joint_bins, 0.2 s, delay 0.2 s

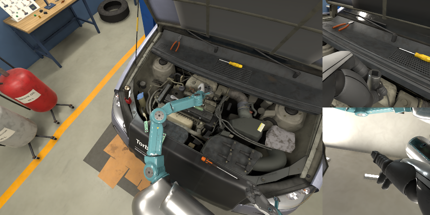R joints 67 35 -32 111 -3 39 -29, 461 -79 1296, 30 42 86, -75 65 -6, 0, tips 65 96 80, 23 80 105, 5 84 111. L joints -43 124 46 73 57 -43 134, 723 531 1053, 77 -17 -61, -21 -98 1, 0, tips 11 -45 122, 21 -45 123, 2 -50 124. Torso joints 205. Base. Camera 137 110 2006, 19 44 -88, 87 -50 -7

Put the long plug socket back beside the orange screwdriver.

128 128 128 128 128 128 128 0 128 128 128 128 128 128 128 128 128 128 128 128 128 128 128 128 0 128 128 128 128 128 128 128 128 128 128 128 128 128
